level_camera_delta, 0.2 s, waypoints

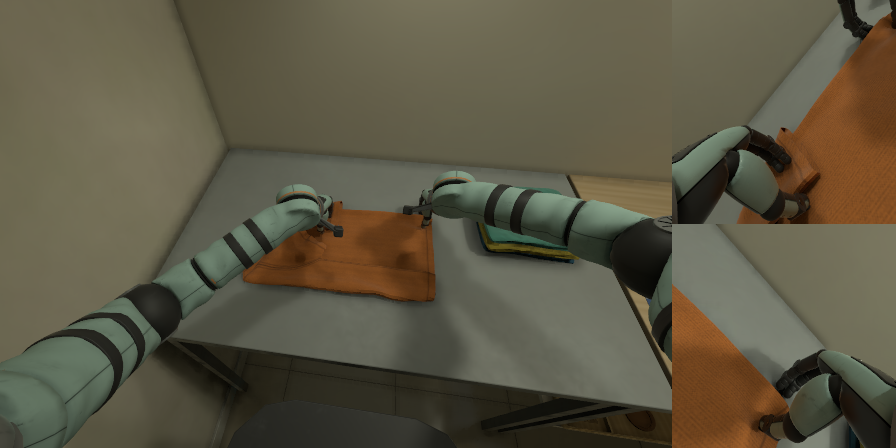R 214 583 483, -1 100 -2, 13 2 99, 32, tips 13 17 105, 18 62 105, 3 61 105. L -36 580 469, 2 100 7, -25 8 -96, 37, tips 12 -15 105, 18 -64 105, 3 -64 105. Base. Head 8 46. Camera 596, -1 78 62, 100 1 0

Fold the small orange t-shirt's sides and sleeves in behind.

R500502500501501499496t500504499i500498500m500499500 L500501498500500500495t501494499i500503500m500502500 B500500500 E496500
